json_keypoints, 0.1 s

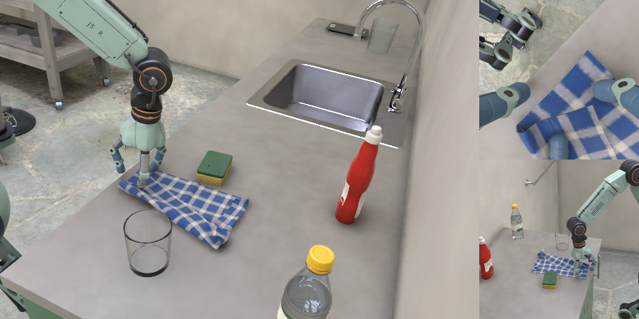R 319 226 929, -14 -6 -99, 96 23 -15, 62, tips 0 -38 147, 37 21 146, -32 19 146. Camera 759 -344 1469, -28 78 -56, 91 40 11
{"arm": {"points": [336.0, 232.8, 1047.5, 279.5, 216.1, 935.1, 358.7, 235.3, 922.6], "thumb": [0.0, -37.7, 146.8], "index": [36.9, 20.9, 146.1], "middle": [-32.3, 19.0, 146.4]}}

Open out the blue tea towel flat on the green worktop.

{"arm": {"points": [333.2, 230.0, 1044.3, 263.3, 212.5, 934.5, 366.6, 232.7, 917.3], "thumb": [0.0, -48.7, 146.8], "index": [53.9, 31.9, 146.1], "middle": [-42.3, 24.0, 146.4]}}
